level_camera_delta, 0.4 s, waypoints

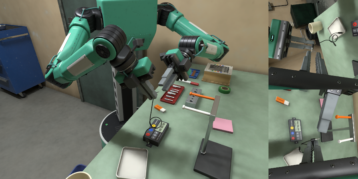R 48 286 447, 55 83 6, 79 -49 -37, 5. L 91 269 478, -57 42 -71, 55 83 6, 14. Camera 512, -2 51 86, 100 3 0

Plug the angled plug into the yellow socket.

R500500500500500500495 L500499501500500500500
